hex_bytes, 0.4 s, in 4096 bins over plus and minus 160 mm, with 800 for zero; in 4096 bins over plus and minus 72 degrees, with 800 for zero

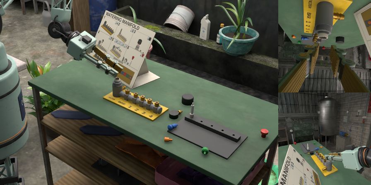R -106 838 1587, 80 42 -42, 48 -5 87, 31. Base. Camera 976, 0 52 86, 100 -1 0

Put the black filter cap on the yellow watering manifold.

7098A796280B9AB8A68B0800800800
